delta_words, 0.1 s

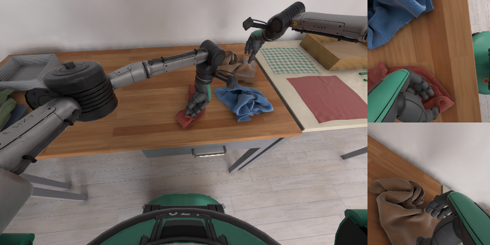R 298 348 593, 1 100 8, 7 -9 99, 50, tips 15 15 125, 21 79 125, 4 79 125, -13 80 122, -28 82 110. L 26 423 324, -62 67 -42, -55 -75 -38, 22, tips 15 -28 124, 21 -65 126, 4 -65 125, -12 -66 121, -28 -67 109. Base. Head 0 49. Camera 1267, 0 84 55, 100 0 0

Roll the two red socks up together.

R open 1t500500500i500500500m500500500r500500500l500500500 L right 4 up 2 away 3 tipaway 0 close 1t500500500i500499500m500500500r500500500l500500500 B500500500 E499499
